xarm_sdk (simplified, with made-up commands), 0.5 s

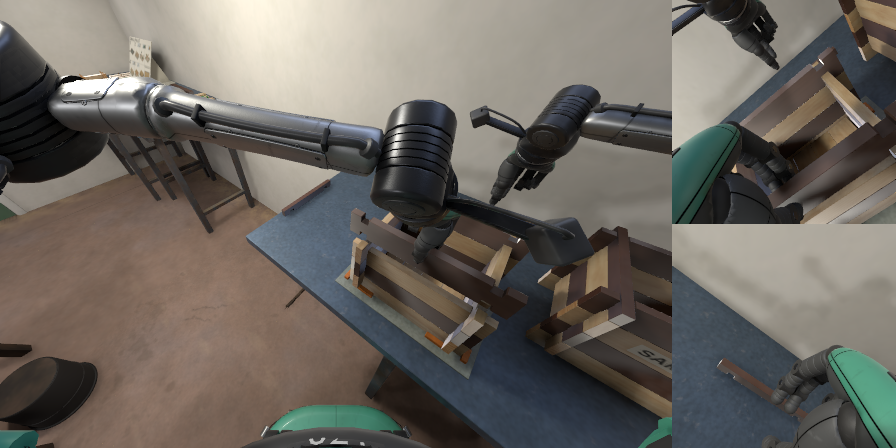R 519 -361 183, -3 2 -100, 75 -66 -3, 28, tips 15 25 124, 23 68 126, 6 68 125, -10 40 66, -21 39 59. L 334 -137 221, 1 0 -100, -74 67 -1, 9, tips 15 -34 124, 23 -58 125, 6 -57 125, -9 -40 60, -21 -38 55. Base. Head 0 41. Camera 116 -1 502, 70 0 -71, 0 -100 0
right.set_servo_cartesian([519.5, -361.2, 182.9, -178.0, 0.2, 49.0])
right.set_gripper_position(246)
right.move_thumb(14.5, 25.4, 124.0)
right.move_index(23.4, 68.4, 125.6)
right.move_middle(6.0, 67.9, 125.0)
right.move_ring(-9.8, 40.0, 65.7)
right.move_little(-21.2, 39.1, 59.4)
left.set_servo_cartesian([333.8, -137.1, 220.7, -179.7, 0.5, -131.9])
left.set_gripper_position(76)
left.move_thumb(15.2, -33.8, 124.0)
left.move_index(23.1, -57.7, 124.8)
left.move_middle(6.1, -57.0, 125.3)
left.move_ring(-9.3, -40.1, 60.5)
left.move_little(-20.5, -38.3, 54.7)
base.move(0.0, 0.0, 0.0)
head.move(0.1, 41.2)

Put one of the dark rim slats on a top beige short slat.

right.set_servo_cartesian([570.7, -457.3, 80.6, -179.5, 0.6, 49.5])
right.set_gripper_position(247)
right.move_thumb(14.6, 25.4, 124.0)
right.move_index(23.3, 68.5, 125.5)
right.move_middle(6.0, 67.2, 125.0)
right.move_ring(-10.0, 40.4, 65.6)
right.move_little(-21.0, 39.1, 59.4)
left.set_servo_cartesian([337.0, -144.4, 216.4, -179.3, 0.3, -131.9])
left.set_gripper_position(0)
left.move_thumb(17.1, -54.5, 116.3)
left.move_index(21.8, -48.8, 121.9)
left.move_middle(5.4, -45.9, 120.1)
left.move_ring(-9.5, -40.3, 61.0)
left.move_little(-20.1, -38.2, 54.6)
base.move(0.0, 0.1, 0.0)
head.move(0.0, 41.2)
